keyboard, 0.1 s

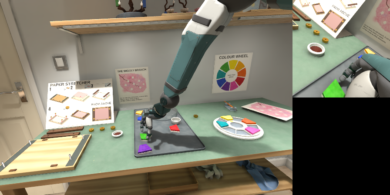R -30 365 568, -25 96 -11, -40 0 92, 36, tips 15 11 125, 15 82 126, 6 43 74. Base. Camera 406, -2 31 95, 100 6 0

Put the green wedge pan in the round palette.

> d1 f3 k2 e5 j5 x1
